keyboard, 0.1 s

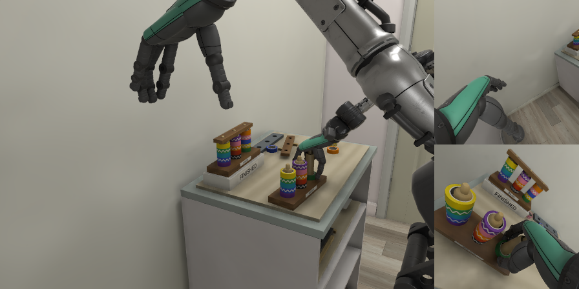R 258 485 986, 0 100 0, -80 -1 60, 35, tips 15 20 124, 24 69 126, 6 70 125, -10 42 56, -22 42 51. L -43 111 478, 0 100 0, 83 0 -55, 96, tips 15 12 123, 21 -106 124, 4 -106 125, -13 -107 122, -28 -104 102. Base. Camera 532, -2 36 93, 100 5 0

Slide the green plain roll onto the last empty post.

R> thumb 0 -3 1 index 0 2 1 middle 0 2 1
